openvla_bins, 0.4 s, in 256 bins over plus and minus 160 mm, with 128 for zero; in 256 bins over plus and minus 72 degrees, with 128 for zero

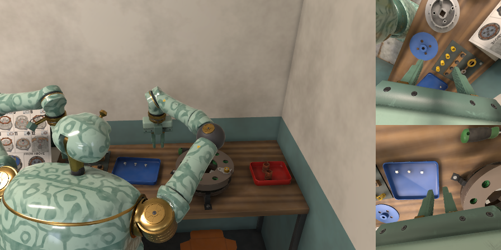R -119 77 1428, -2 84 55, 99 -6 12, 21. L -448 87 1285, -1 83 55, -41 -51 76, 66. Base. Camera 991, 2 -84 -55

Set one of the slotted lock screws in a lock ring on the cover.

90 161 168 128 141 137 48 128 128 128 128 128 128 154 128 128 128
